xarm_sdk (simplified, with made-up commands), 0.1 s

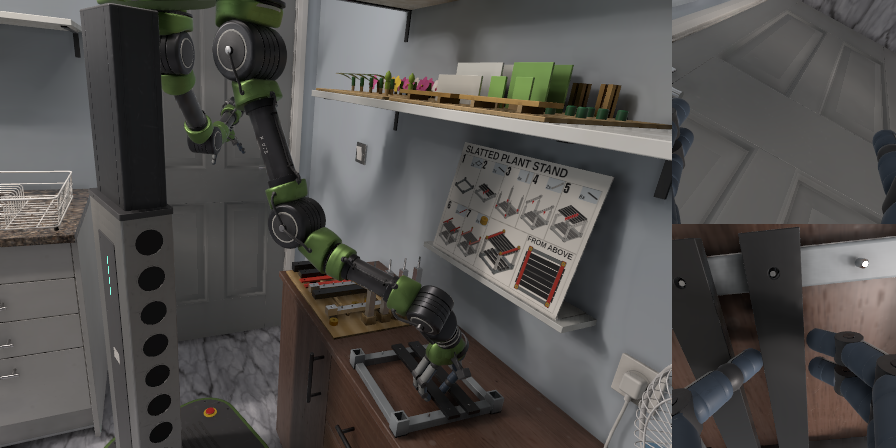R 294 -673 834, 1 10 -100, -92 38 3, 32, tips 0 -24 145, 12 24 146, -12 25 147. L 531 685 1111, 33 34 -88, -94 6 -33, 126, tips 0 75 145, 12 -74 147, -12 -74 147. Base. Camera -440 -1066 1471, 66 68 -32, 73 -67 8
right.set_servo_cartesian([294.1, -673.4, 834.1, 178.5, 5.5, -112.6])
right.set_gripper_position(213)
right.move_thumb(0.0, -23.9, 144.7)
right.move_index(11.5, 24.5, 146.4)
right.move_middle(-11.5, 25.1, 146.7)
left.set_servo_cartesian([531.2, 685.3, 1110.9, -159.2, 20.1, -86.4])
left.set_gripper_position(850)
left.move_thumb(0.0, 75.2, 145.4)
left.move_index(11.5, -74.1, 146.5)
left.move_middle(-11.5, -74.1, 146.5)
base.move(0.0, 0.0, 0.0)

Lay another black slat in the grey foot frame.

right.set_servo_cartesian([296.9, -672.6, 847.6, 178.5, 5.5, -112.6])
right.set_gripper_position(244)
right.move_thumb(0.0, -28.9, 145.7)
right.move_index(11.5, 24.1, 146.3)
right.move_middle(-11.5, 25.2, 146.7)
left.set_servo_cartesian([531.4, 685.1, 1110.9, -159.2, 20.2, -86.4])
base.move(0.0, -0.1, 0.0)
